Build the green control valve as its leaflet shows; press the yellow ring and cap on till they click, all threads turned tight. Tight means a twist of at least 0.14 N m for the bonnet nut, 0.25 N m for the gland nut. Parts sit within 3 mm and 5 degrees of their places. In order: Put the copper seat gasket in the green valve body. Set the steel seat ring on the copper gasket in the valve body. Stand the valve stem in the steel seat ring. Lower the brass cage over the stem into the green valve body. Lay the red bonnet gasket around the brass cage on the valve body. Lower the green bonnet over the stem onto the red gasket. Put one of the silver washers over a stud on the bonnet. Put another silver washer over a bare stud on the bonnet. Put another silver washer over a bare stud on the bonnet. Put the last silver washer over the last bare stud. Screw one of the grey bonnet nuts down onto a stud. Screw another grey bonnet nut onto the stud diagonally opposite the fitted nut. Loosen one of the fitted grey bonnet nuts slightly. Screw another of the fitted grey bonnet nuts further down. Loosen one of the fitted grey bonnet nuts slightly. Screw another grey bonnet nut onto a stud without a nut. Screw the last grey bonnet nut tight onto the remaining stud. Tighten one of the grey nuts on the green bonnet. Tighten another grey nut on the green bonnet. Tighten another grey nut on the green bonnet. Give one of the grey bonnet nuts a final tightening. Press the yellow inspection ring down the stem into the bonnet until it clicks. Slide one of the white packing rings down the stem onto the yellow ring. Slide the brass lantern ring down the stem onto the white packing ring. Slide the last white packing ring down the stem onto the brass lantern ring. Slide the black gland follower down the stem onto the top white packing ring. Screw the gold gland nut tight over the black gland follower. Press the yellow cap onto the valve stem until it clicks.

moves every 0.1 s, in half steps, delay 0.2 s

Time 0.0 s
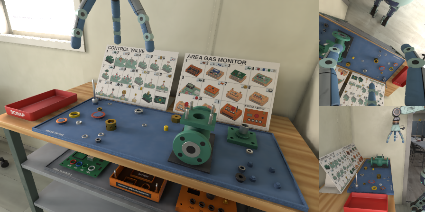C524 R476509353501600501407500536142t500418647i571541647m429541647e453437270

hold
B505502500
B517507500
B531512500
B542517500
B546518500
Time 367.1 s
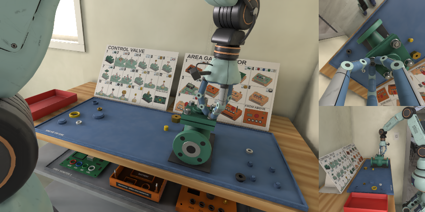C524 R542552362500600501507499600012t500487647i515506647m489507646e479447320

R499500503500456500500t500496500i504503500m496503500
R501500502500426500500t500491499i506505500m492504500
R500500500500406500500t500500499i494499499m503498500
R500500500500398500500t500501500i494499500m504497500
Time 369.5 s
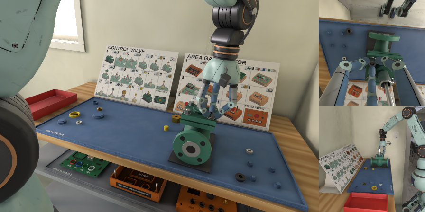C524 R541552363500600500424500565016t500484647i515509647m487508647e479447320

R500500500500566500500t500508496i489493494m511494494
R500500500500592500500t500505498i491495496m508495496
R500498500498600501500t500506497i490495495m509495495
R500498500498598501500t500508496i488495494m510494494
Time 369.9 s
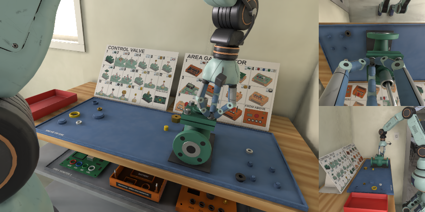C524 R541553363500600501442500581013t500486646i514507646m489507646e479447320

R500500500500588500500t500506497i491496495m508495495
R500498500500558500500t500502499i497499499m503499499
Rt500499500i501501500m499501500
R501500502500484500500t500497500i503502500m497502500
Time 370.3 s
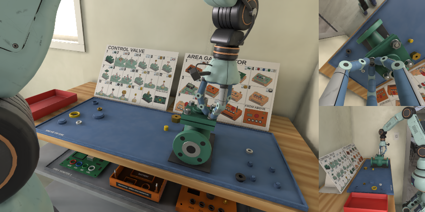C524 R541553363500600500507500600013t500486646i514507646m488506646e479447320

R501500502500454500500t500495500i504502500m496503500
R500500500500426500500t500493500i506503500m494504500
R500500500502404499500t500503501i497499501m503499501
R500500500502396499500t500504501i497499501m503498501
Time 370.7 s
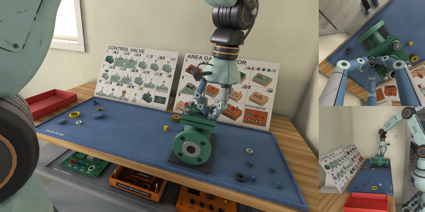C524 R541552363500600500487500599021t500481646i517509646m485509646e479447321

R499500498500400500500i494497500
R500500500500428500500t500503499i499499499
R500500500500460500500t500504498i495497497m505497497
R500500500500482500500t500507497i491495495m509495495
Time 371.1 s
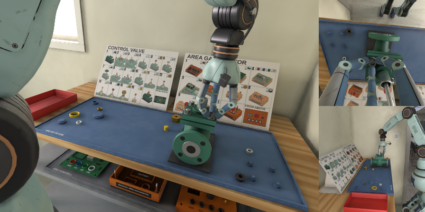C524 R541552363500600500424500565017t500484647i515509647m486508647e479447320

R500500500500494500500t500508496i488493494m511494493
Rt500506497i491495496m509495495
Ri492495496m508496496
R500498500500504500500
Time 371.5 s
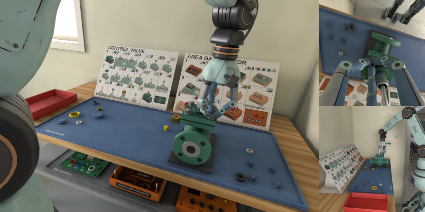C524 R541553363500600500416500555012t500487646i514508646m488507646e479447320

R500498500500530500500i491495495
R500500500500566500500m509495495
R500500500500590500500t500506497i490495495
R500498500500598500500t500507496i489494494m510494494
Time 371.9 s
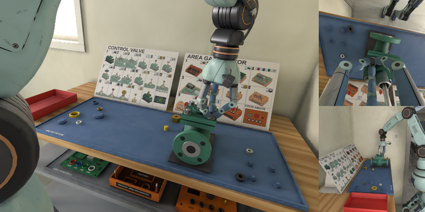C524 R541553363500600500427500568013t500486646i514508646m488507646e479447320

R500498500498598501500t500509496i488494494m511494494
R500498500498594501500t500508497i489495495m510495495
R501498502500564500500t500503499i496498498m504498498
R501500502500528500500t500499500i501500500m499500500
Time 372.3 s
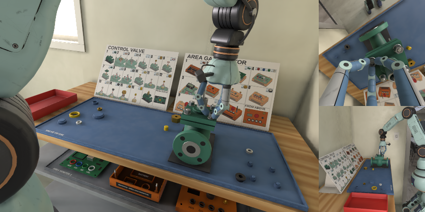C524 R541553363500600500482500598012t500486646i514507646m488506646e479447320

R500500500500492500500t500497500i502502500m497502500
R500500500500460500500t500496500i504503500m496503500
R500500500502430499500t500494500i505504500m494504500
R500500500502408499500t500501501i498499501m502499501
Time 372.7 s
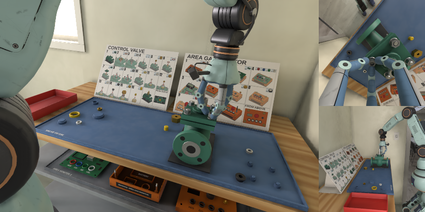C524 R541553363500600500503500600017t500483646i516508646m486507646e479447321

R500500500500398500500t500504501i497499501m503499501
R500500500500396500500t500505500i494497500
R500500500500420500500t500505500i497499500m504498500
R500500500500456500500t500504498i495497497m505497497
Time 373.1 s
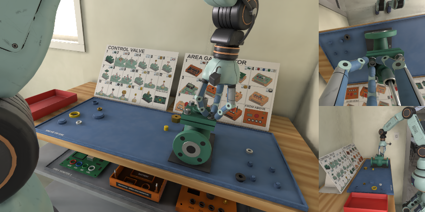C524 R541553363500600500438500579018t500484647i516509647m486508647e479447320

R500500500500508500500t500507496i490494494m509494494
R500500500500558500500m509495494
R500498500500588500500
R500498500500602500500t500507496i490494494m509495495
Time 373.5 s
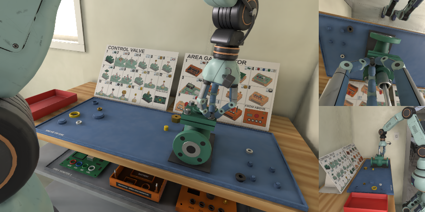C524 R541553363500600500426500567013t500486646i514508646m488507646e479447320

R500498500498600501500t500508496i488494494m510494495
R500498500498592501500i490495495m509495495
R501498502500564500500t500503499i496498498m504498498
R501498502500528500500t500499500i501500500m499501500
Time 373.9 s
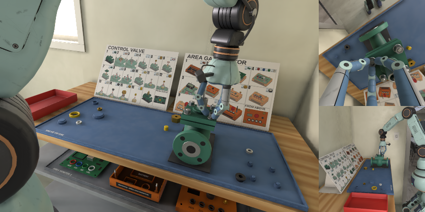C524 R541553363500600500491500600013t500486646i514508646m488507646e479447320

R500498500500492500500t500497500i503502500m497502500
R500500500500460500500t500496500i504503500m496503500
R500500500502430499500t500493500i505504500m494504500
R500500500502406499500t500501500i498499501m501499501
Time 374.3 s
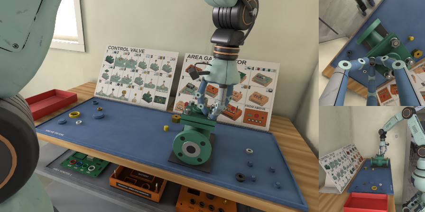C524 R541553363500600500503500600017t500483646i516508646m487508646e479447321

R500500500500396500500t500505500i494497501m502498501
R498500501500398500500t500505500
R500500500500422500500t500505500i499500499m504498500
R500500500500456500500t500502499i496497498m503499499
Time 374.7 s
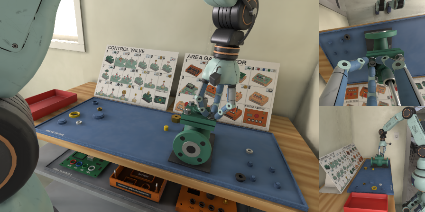C524 R541553363500600500438500578018t500484646i516509648m485508647e479447320

R500500500500508500500t500505497i491494495m508496496
R500500500500558500500t500508496i487492493m511494493
R500500500500588500500t500506497i490495495m508495495
R500500500500600500500t500507497i489495495m509495495
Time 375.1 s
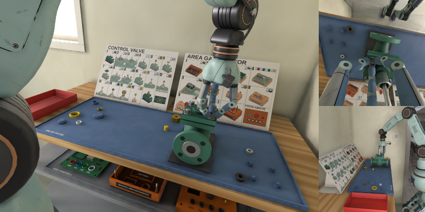C524 R541553363500600500426500568014t500486646i514507647m488507646e479447320

R500498500500600500500t500508496i487494493m510494494
R500498500498592501500t500507496i489495494m509495495
R501500502498564501500t500503499i495498498m504498498
R501500502500528500500t500499500i501500500m500501500
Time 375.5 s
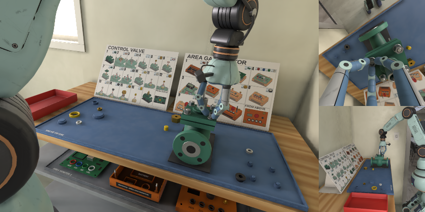C524 R541553363500600500491500600013t500486646i513507646m488506646e479447320

R500498500502492499500t500497500i503502500m498502500
R500500500500460500500t500496500i504503500m496503500
R500500500500430500500t500494500i505504500m494504500
R500500500500408500500t500502501i497499501m502499501
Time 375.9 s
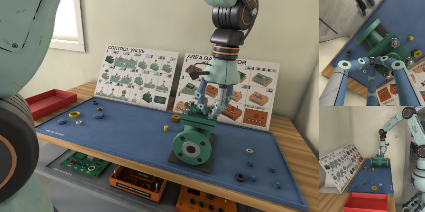C524 R541553363500600500503500600017t500483646i516508646m487508646e479447320

R500500500500398500500i496498500m503499501
R500500500500396500500t500505500
R500500500502422499500t500503500m502499500
R500500500502454499500t500504498i494496497m505497497
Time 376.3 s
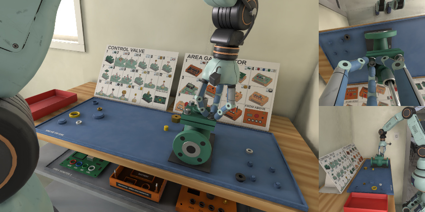C524 R541553363500600500446500584019t500483647i516509647m485508647e479447321

R500500500500480500500t500507496i489493494m510494494
Rt500507496
Rt500506497i491495495m508496496
R502500499500500500500
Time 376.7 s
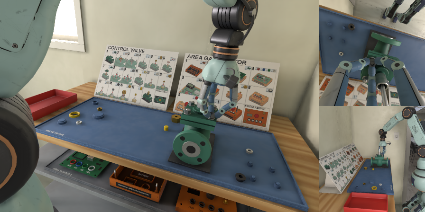C524 R541553363500600500417500555013t500486646i514508646m488507646e479447320

hold
R500498500
R500498500500522500500
R500500500500558500500
R500500500500586500500
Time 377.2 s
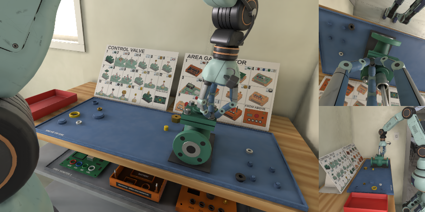C524 R541553363500600500418500557013t500486646i514508646m488507646e479447320

R500498500498598501500t500506497i490494495m509495495
R500498500498600501500t500507497i488493494m510494495
R501500502500596500500t500508496m511493494
R501498502500570500500t500504498i494497497m505497497
